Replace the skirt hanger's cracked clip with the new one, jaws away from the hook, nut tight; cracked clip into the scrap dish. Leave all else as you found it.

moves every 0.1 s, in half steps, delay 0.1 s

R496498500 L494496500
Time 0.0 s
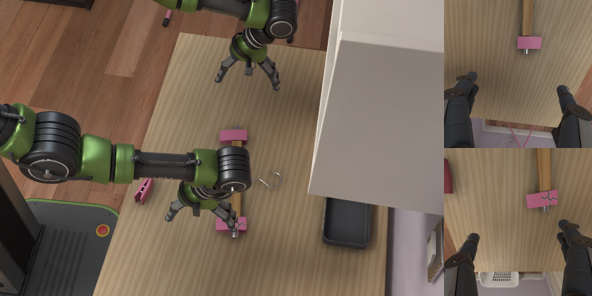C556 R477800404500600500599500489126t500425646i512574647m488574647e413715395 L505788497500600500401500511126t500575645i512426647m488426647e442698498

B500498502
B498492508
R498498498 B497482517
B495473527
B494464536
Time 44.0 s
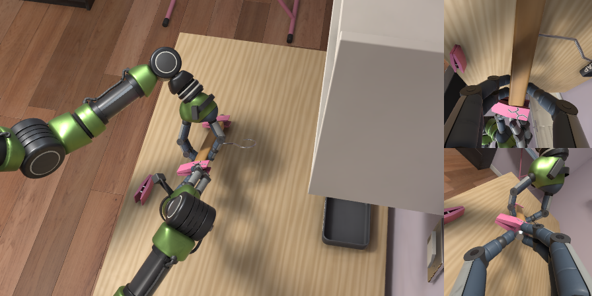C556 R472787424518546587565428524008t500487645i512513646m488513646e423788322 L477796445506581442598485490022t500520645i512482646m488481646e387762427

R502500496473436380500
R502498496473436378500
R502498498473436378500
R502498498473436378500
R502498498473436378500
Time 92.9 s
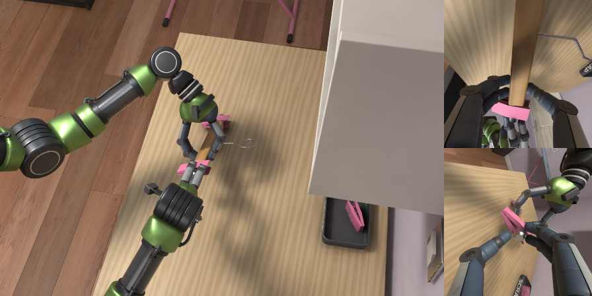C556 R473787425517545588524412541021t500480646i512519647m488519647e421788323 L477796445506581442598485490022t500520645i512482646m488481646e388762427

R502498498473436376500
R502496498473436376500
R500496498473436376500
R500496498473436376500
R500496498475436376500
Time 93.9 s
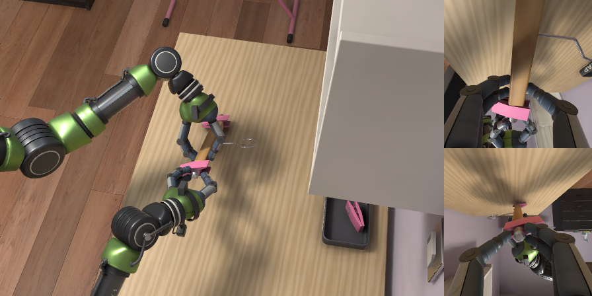C556 R474786425517547587401509515021t500480646i512519647m488519647e408792308 L477796445506581442598485490022t500520645i512482646m488481646e388762427

hold
hold
R498498498500502500500t500505500i500494500m500495500
R498496498
Rt500505500i500494500m500495500
Rt500502500i500499500m500498500
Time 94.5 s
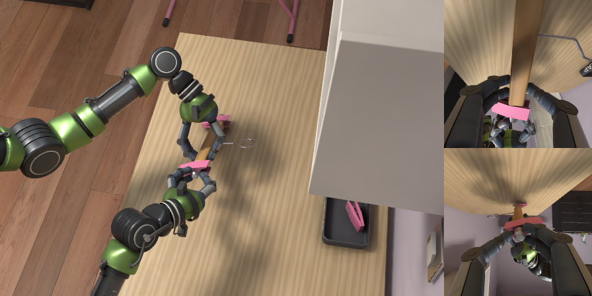C556 R474786425518546587402511515013t500484646i512515647m488515647e408792307 L477796445506581442598485490022t500520645i512482646m488481646e388762427

R498498498502502504500t500504498i500496498m500498499
R498498498504506512500t500505497i500495497m500496498
R498500498506516530500t500505498i500495498
R498500498510528550500t500506498i500494498m500495498
R498500498517542578500t500508497i500494498m500494498
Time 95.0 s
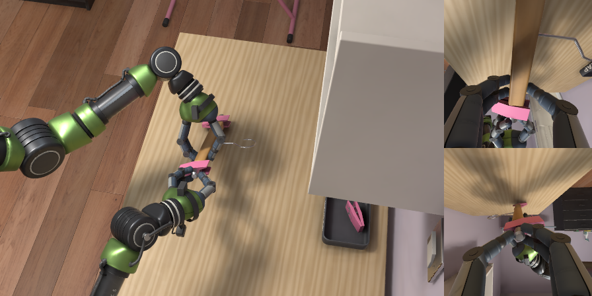C556 R474786425518546587402501520010t500486645i512513646m488513646e408792309 L477795445506581442598485490022t500520645i512482646m488481646e388762427

R498500498523554600500t500509497i500493498
R498500496525560614500m500494498
R496500496525564620500t500508497
R496500496525564622500i500492497m500493498
R494500498525564622500t500508497
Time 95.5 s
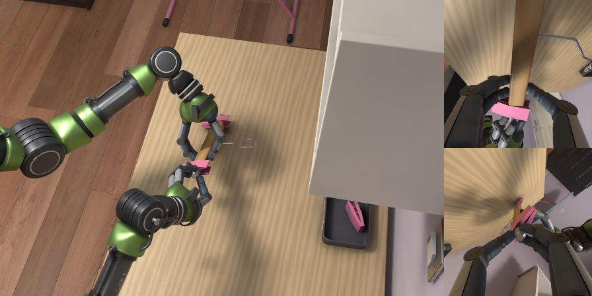C556 R474787425518545587441434547009t500487645i512513646m488513646e415790319 L477795445506581442598485490022t500520645i512482646m488481646e388762427

R494498498525562622500i500493497m500494498
R494498498525562622500m500493498
R496498498525562622500m500494498
R496498498525564622500t500509496i500492497m500493497
R496496498525564622500t500509497i500493498
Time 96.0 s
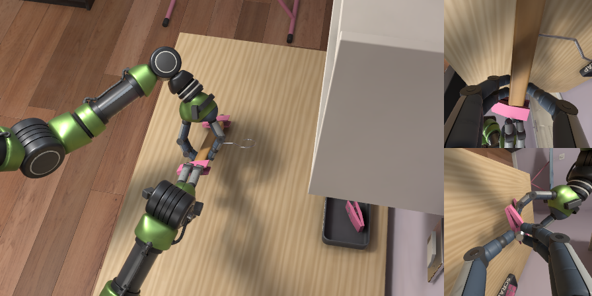C556 R473787425518546587525412541009t500487645i512512646m488513646e421788323 L477795445506581442598485490022t500520645i512482646m488481646e388762427

R494496498527564622500
R494494500527564622500t500510496i500492497
R496494500527564622500t500511495i500491496m500492497
R496494500527564622500i500490496m500491497
R498494498529564622500
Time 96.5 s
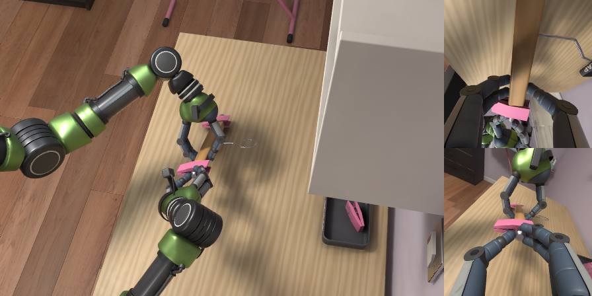C556 R472787425519547586596473494008t500487645i512512646m488513646e422789319 L477795445506581442598485490022t500520645i512482646m488481646e388762427

R498496498529564620500
R498496498529564620500
R500496498529564620500
R500494498529566622500
R500496498527566622500
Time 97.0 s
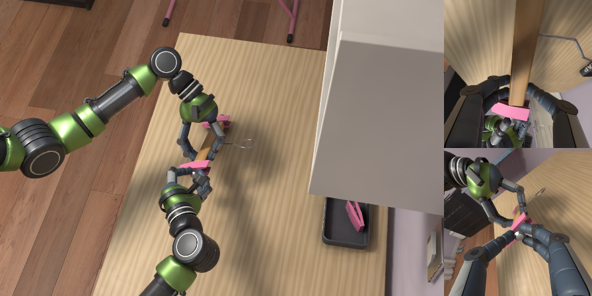C556 R473786425518547587569556455008t500487645i512512646m488513646e413791310 L477795445506581442598485490022t500520645i512482646m488481646e388762427

R500496498527564618500
R500498498525558606500
R500498496523552592500
R500498496519546580500
R500496496512532554500
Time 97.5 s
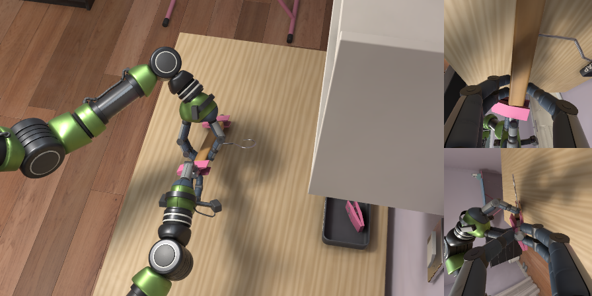C556 R473786425517547587488588455008t500487645i512512646m488513646e406792304 L477796445506581442598485490022t500520645i512482646m488481646e388762427

R498494498508518530500
hold
hold
hold
hold
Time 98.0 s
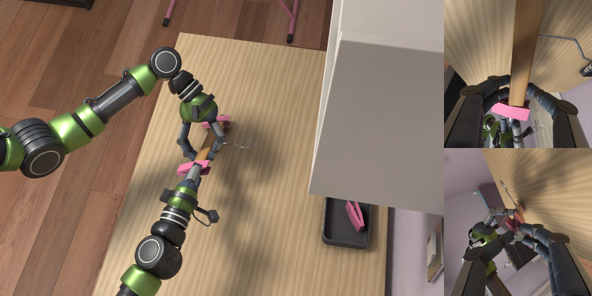C556 R473786425518546587466586461008t500487645i512512646m488513646e405792303 L477795445506581442598485490022t500520645i512482646m488481646e388762427

R498498498498498494500t500506498i500495498m500495498
R498498498498496488500t500501500i500499500m500499500
R498498498494486474500t500499500i500501500m500501500
R496498498490476456500t500498500i500502500m500503500
R496498498484460426500t500497500i500503500m500504500
R496498500479448402500t500497500i500503500
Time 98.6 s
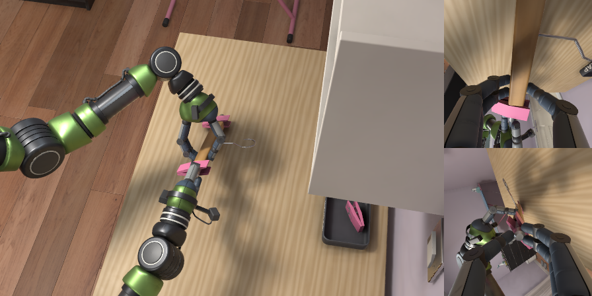C556 R473786425518547587479588457012t500485645i512514647m488515646e406792303 L477795445506581442598485490022t500520645i512482646m488481646e388762427

R496496500477438386500
R496498498475434380500t500498500i500503500 Li500518493
R496498498475434378500t500498500m500501500
R496500498473434376500m500501500
R496502498473434378500
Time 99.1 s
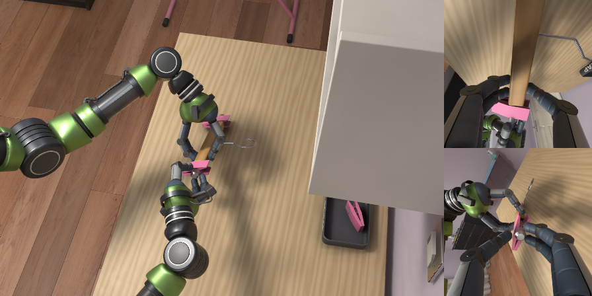C556 R473786425519546587568557455020t500481645i512519647m488518647e414791311 L477796445506581442598485490022t500520645i512482646m488481646e388762427

R496502496471434378500
R496502496471434378500
R496502496471434378500
R498502496471434378500
R498502498471434378500
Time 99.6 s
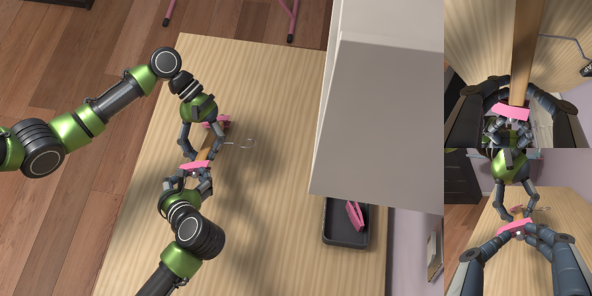C556 R472787425519545587596472494021t500480645i512519647m488519647e422789319 L477796445506581442598485490022t500520645i512482646m488481646e388762427

R500500498471434378500
R500500498471434378500
R502500496471436378500t500499500
R502500496471436378500
R502498496471436378500
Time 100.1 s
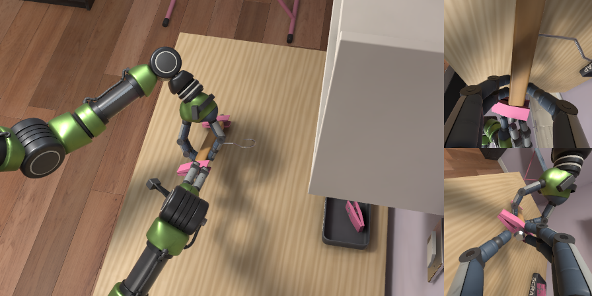C556 R473787425518545587533414538021t500480645i512519647m488519647e421788323 L477796445506581442598485490022t500520645i512482646m488481646e388762427

R502498498471436376500
R502498498473436376500
R502498498473436376500
R502496498473436376500
R500496498473436376500
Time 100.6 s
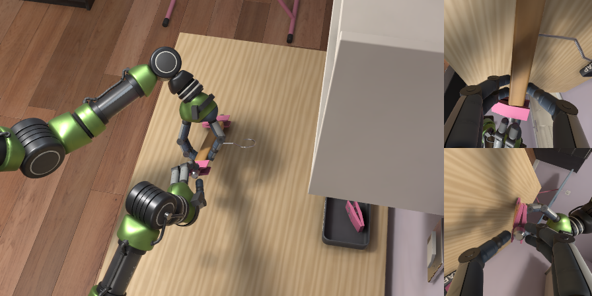C556 R474787425518546587447430548022t500480645i512519647m488519647e415790319 L477796445506581442598485490022t500520645i512482646m488481646e388762427

R500496498473436376500
R498496498475438382500
R498498498481456416500
R498498498492476454500
hold
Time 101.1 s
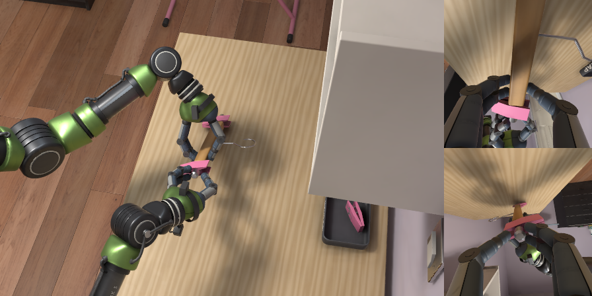C556 R474786425518547587402508516022t500480645i512519647m488519647e408792308 L477796445506581442598485490022t500520645i512482646m488481646e388762427

hold
hold
hold
Rt500504500i500494499m500495500
R498498500
Rt500504500i500494500m500495500
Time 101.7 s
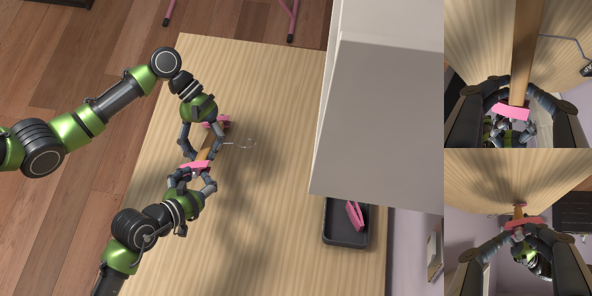C556 R474786425518546587402511514018t500481645i512517647m488517647e407792307 L477796445506581442598485490022t500520645i512482646m488481646e388762427

R498498500500502500500t500504500i500496500m500495500
R498498498500504504500t500504500i500501500
R498498498502508512500t500502499i500497499m500497499
R498500498506516530500t500506497i500493497m500494497
R498500498512526550500t500509496i500490496m500492496
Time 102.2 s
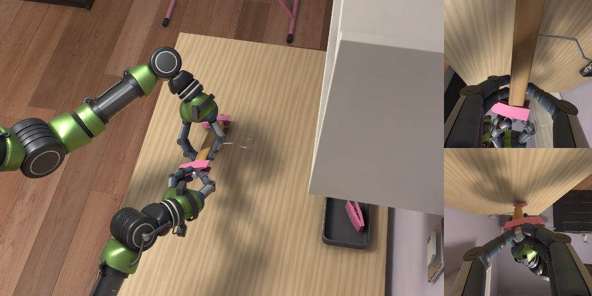C556 R474786425519546587402507517011t500485645i512514647m488513647e408792308 L477796445506581442598485490022t500520645i512482646m488481646e388762427

R498500498519542578500i500492497
R498500498523554600500t500509496i500492497
R496500498525560614500m500492497
R496500498525562620500t500509496
R496500496525564622500
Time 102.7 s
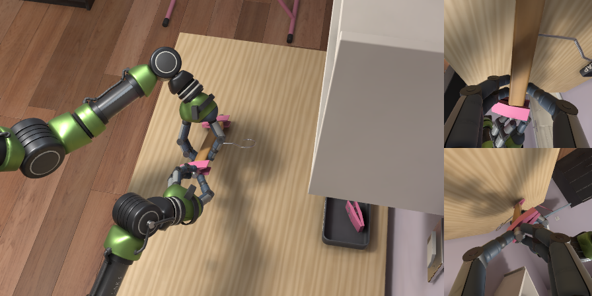C556 R474787425519545587420455540009t500486644i512512646m488512646e412791315 L477796445506581442598485490022t500520645i512481646m488481646e388762427

R496500496525564622500t500510496i500491497
R494500496525564622500
R494498498525562622500
R494496498525562622500m500491496
R494496498525562622500
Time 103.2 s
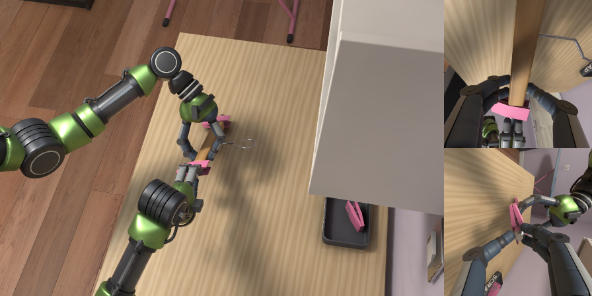C556 R473787425519546587515411543008t500486644i512512646m488512646e421788323 L477796445506581442598485490022t500520645i512482646m488481646e388762427

R494496498527564622500
R494496498527564622500
R496496498527564622500
R496496498527564622500
R496494500529564622500
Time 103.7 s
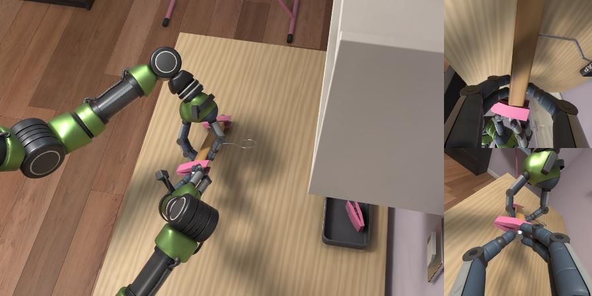C556 R472787425519547586590456504008t500486644i512512646m488512646e423789320 L477795445506581442598485490022t500520645i512482646m488481646e388762427

R498494500529566622500
R498494500529566622500
R500494498529566622500
R500496498529566620500
R500496498529566620500
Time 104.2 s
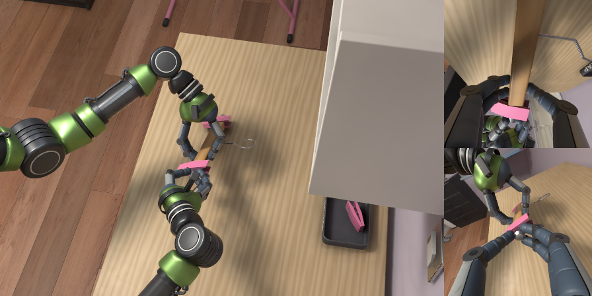C556 R472786425518547586582542461008t500486644i512512646m488512646e415791312 L477795445506581442598485490022t500520645i512482646m488481646e388762427

R502496498529568620500
R502496498527566620500
R502496496525560608500
R502498496521554594500
R502498496519548580500
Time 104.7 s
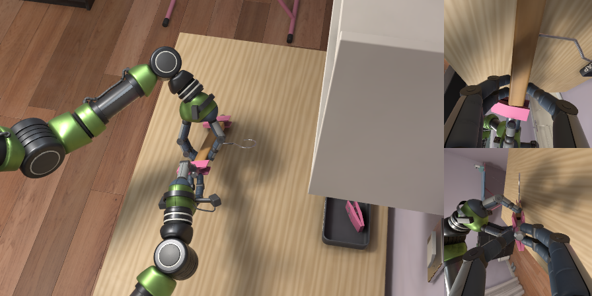C556 R473786425517547587502588452008t500487644i512512646m488512646e407792305 L477795445506581442598485490022t500520645i512482646m488481646e388762427

R500496496514534554500
R500494496510520528500
R498496498504508510500
hold
hold
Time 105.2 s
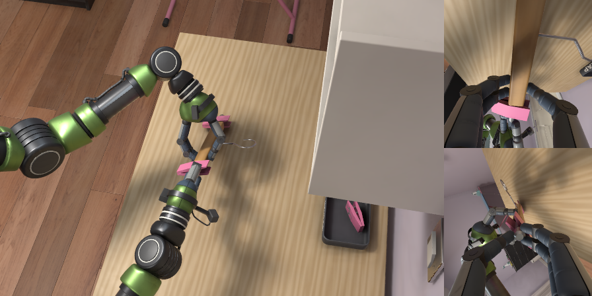C556 R473786425518546587467586461008t500487644i512512646m488512646e405792303 L477795445506581442598485490022t500520645i512482646m488481646e388762427

hold
hold
hold
R498496496500498496500t500505498i500495498m500495498
R498496496498494490500t500501500i500499500m500499500
R498498496494486474500t500499500i500501500m500501500
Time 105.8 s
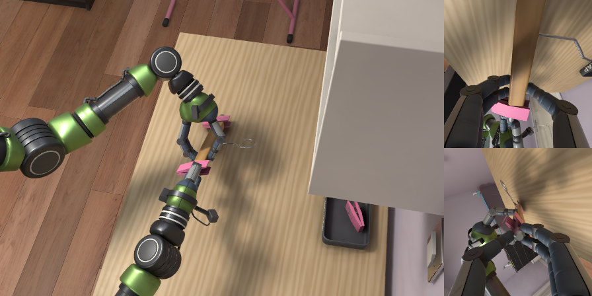C556 R473786425518546587468586461009t500486644i512513647m488512646e405792303 L477795445506581442598485490022t500520645i512482646m488481646e388762427

R498498498490476456500t500497500i500502500m500502500
R496498498484462428500t500496499i500503499m500503499
R496496500479450406500t500497500
R496496500477440390500t500499500m500502500
R496498498475436384500t500501500
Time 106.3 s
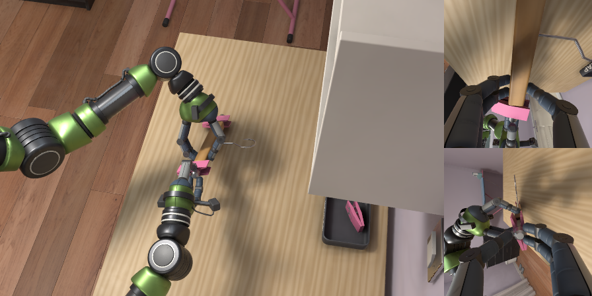C556 R473786425519547586525583450017t500482644i512517646m488516646e409792306 L477796445506581442598485490022t500520645i512482646m488481646e388762427

R496500498475434382500
R496500498473434380500
R496502498473436382500
R496502498473436382500
R498502496473436382500
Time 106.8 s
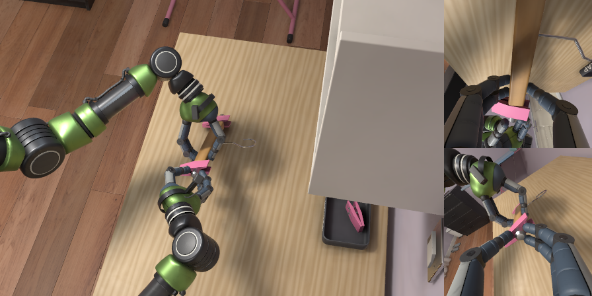C556 R472786425519546587589529465016t500483644i512517646m488517646e416791313 L477795445506581442598485490022t500520645i512482646m488481646e388762427

R498502496471436382500
R498502496471436382500
R498502498471436382500i500502500m500501499
R500500498471436382500t500498501m500502500
R500500498471436382500
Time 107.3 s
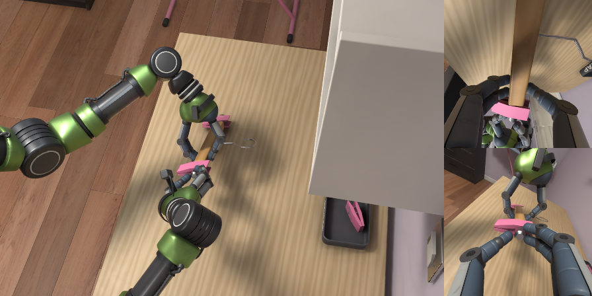C556 R472787425519546587578439515018t500483644i512518646m488517646e423788322 L477796445506581442598485490022t500520645i512482646m488481646e388762427

R500500496473436382500t500498501
R500500496473436382500t500498501
R502500496473438382500
R502498498473438380500
R502498498473438380500
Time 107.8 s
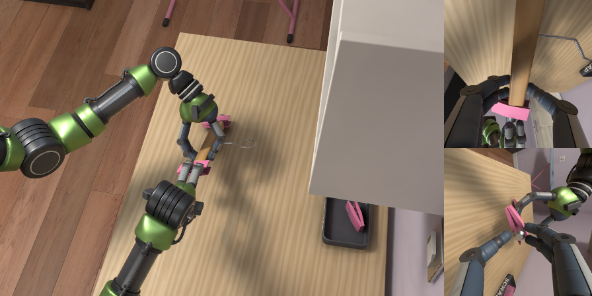C556 R473787425518546587495412547021t500480646i512519646m488518646e419789322 L477796445506581442598485490022t500520645i512482646m488481646e388762427

R502496498473438380500
R502498496473438380500
R500498496473442386500
R500498498481458418500
R498498498490478454500
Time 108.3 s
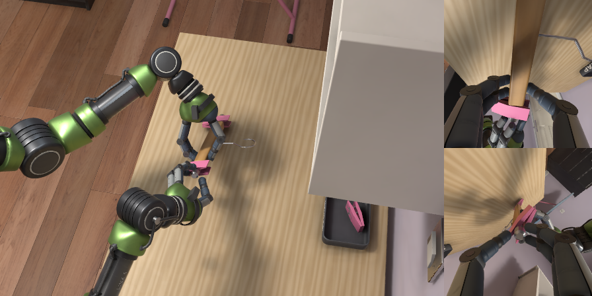C556 R474787425518546587422453541021t500480646i512519646m488518646e413791316 L477796445506581442598485490022t500520645i512482646m488481646e388762427

hold
hold
hold
R498498500t500505500i500497501m500497501
R498496500i500496501m500496501
Rt500506500i500496500m500495500
